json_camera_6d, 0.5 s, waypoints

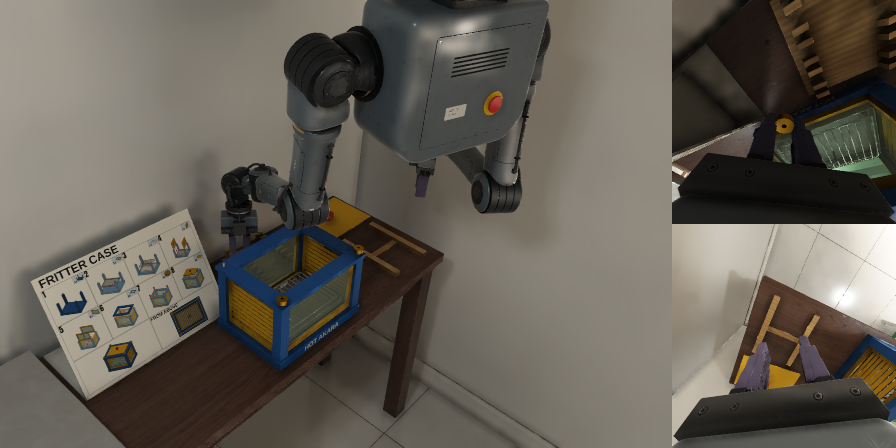R 246 -103 1852, -8 82 57, -11 56 -82, 42. L -261 82 1728, -5 90 42, 98 -3 18, 24. Base. Camera 1195, 7 -82 -57
{"right": {"position": [0.246, -0.103, 1.852], "rotation": [0.991, 0.127, -0.045, -0.109, 0.558, -0.823], "gripper": 0.042}, "left": {"position": [-0.261, 0.082, 1.728], "rotation": [-0.173, -0.426, 0.888, 0.984, -0.029, 0.177], "gripper": 0.024}, "base": [0.000, 0.000, 0.000]}

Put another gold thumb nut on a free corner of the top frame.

{"right": {"position": [0.246, -0.103, 1.852], "rotation": [0.991, 0.126, -0.045, -0.109, 0.559, -0.822], "gripper": 0.042}, "left": {"position": [-0.265, 0.028, 1.607], "rotation": [-0.172, -0.419, 0.892, 0.984, -0.033, 0.175], "gripper": 0.016}, "base": [0.000, 0.000, 0.000]}
